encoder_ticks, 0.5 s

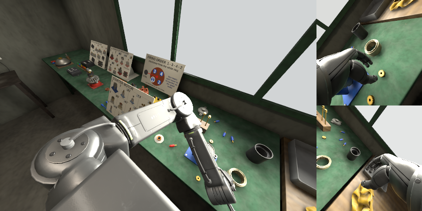R joints 120 91 -119 123 75 -57 27, 452 -361 273, -1 0 -100, 99 17 -1, 31, tips 13 17 105, 20 61 105, 5 61 105, -9 34 55, -18 32 50. L joints 79 -2 -122 108 30 -75 113, 363 -108 62, 0 1 -100, -95 32 0, 32, tips 13 -17 105, 20 -62 105, 5 -62 105, -9 -34 55, -18 -33 50. Torso joints 748. Base. Camera 116 49 661, 55 46 -70, 64 -77 0
3413,3083,694,3447,2896,1396,2351,31,13,17,105,20,61,105,5,61,105,-9,34,55,-18,32,50,2951,2028,659,3272,2390,1197,3329,32,13,-17,105,20,-62,105,5,-62,105,-9,-34,55,-18,-33,50,748,0,0,2048

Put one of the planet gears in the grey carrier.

3412,3083,693,3446,2895,1397,2351,30,13,18,105,20,62,105,5,61,105,-9,34,55,-18,32,49,2911,2029,667,3252,2361,1194,3307,33,13,-16,105,20,-62,106,5,-62,105,-9,-34,55,-18,-33,50,749,0,0,2048
